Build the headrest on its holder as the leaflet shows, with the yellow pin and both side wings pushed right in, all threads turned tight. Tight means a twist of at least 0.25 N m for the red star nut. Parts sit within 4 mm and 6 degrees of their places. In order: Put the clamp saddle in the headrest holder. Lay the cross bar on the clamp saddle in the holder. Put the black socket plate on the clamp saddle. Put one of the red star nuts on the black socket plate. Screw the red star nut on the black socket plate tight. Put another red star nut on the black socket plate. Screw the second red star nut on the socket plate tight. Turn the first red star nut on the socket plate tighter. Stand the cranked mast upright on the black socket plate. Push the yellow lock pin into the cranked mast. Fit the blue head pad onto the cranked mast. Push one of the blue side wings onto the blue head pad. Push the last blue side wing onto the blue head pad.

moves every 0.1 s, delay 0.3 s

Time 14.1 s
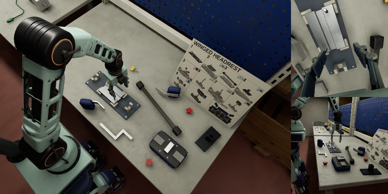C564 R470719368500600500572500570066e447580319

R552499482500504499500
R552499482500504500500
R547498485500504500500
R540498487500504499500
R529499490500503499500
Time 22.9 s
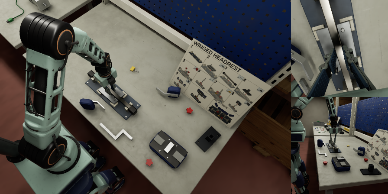C564 R451732374500600500567500575023e441585332

R500495500
R502489498
R509480495
R518474491500501500503
R529473486500501500503
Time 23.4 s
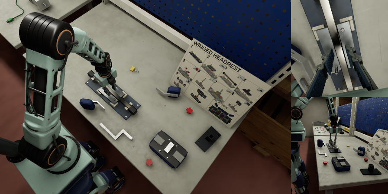C564 R451731374500600500567500575033e441584331

R539475481500501500503
R546481477500502500500
R550487475499502500504
R553491474499501500500
R553495474500501500500
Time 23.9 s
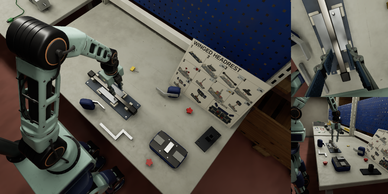C564 R466717366500600501568499574039e444577316

R554497473500502500500e524505486
R553499474499502500505
R553500474
R553501473500501499503
R554502473
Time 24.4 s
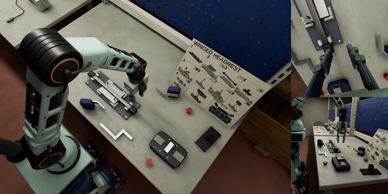C564 R492713354500600501570500572043e453578309

R553502474500501499500
R554503473
R553503474500502500503e528518488
R554503473e529521487
R553503474500501499500e527522489
